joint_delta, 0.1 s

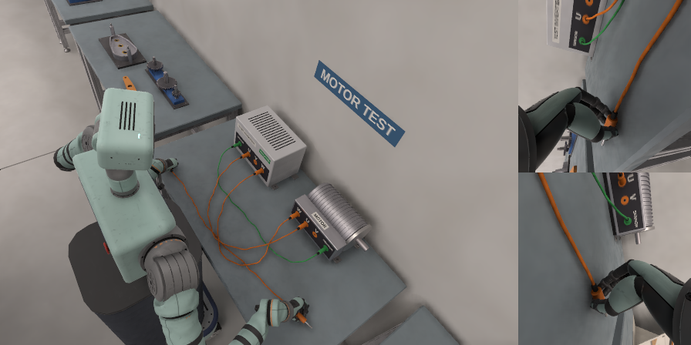R joints -16 47 -10 111 17 -50 26, 361 -436 14, 21 -45 -87, 96 25 10, 15, tips 12 22 105, 18 50 106, 4 50 106. L joints -29 42 -20 130 -2 -82 66, 239 379 14, 2 47 -88, -99 -14 -10, 15, tips 11 -23 105, 18 -51 106, 3 -49 106. Torso joints 368. Base. Camera -58 -539 1208, 42 46 -78, 83 -55 12

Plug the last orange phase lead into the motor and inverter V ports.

R500501499501501498499486t502512497i500492497m500496498 L500504499500499505499486t501499499i500505500m500501499 B500500500
